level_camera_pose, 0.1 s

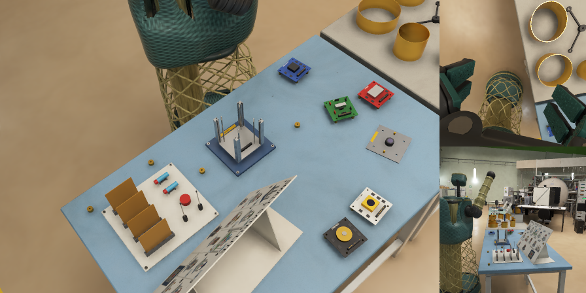R 476 847 1558, 0 100 0, 16 0 -99, 112. Base. Camera 2056, -7 82 57, 100 8 0
R619712640500600500516500401112 B500500500

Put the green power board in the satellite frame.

B500500452
